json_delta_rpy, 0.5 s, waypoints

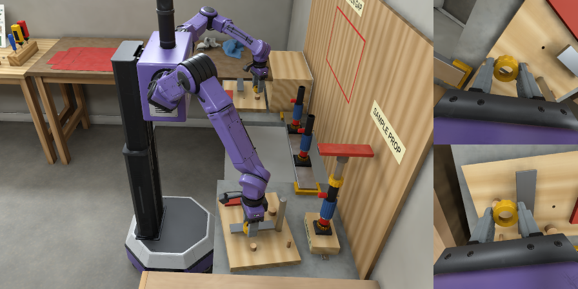R 372 -563 908, 1 0 -100, -25 97 0, 42. L 441 338 930, 0 0 -100, -45 89 -1, 41. Base. Camera 283 -1321 1808, -2 80 -60, 100 4 1

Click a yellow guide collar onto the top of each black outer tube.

{"right": {"position": {"x": 75.1, "y": 166.2, "z": 95.5}, "rotation": {"roll": 0.2, "pitch": 0.4, "yaw": -6.7}, "grip": 0.34}, "left": {"position": {"x": 85.8, "y": -131.8, "z": 148.1}, "rotation": {"roll": -0.1, "pitch": -0.1, "yaw": -19.6}, "grip": 0.33}}
